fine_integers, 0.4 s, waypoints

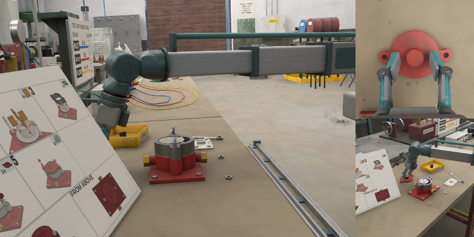R 977 309 33, 34 -1 -94, -3 -100 0, 50. Base. Camera 829 1253 302, -5 -98 -20, -100 7 -5
97719,30859,3256,30916,-433,5447,5041,0,0,0

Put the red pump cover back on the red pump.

97688,30878,2843,30918,-440,5452,5040,3,-48,0
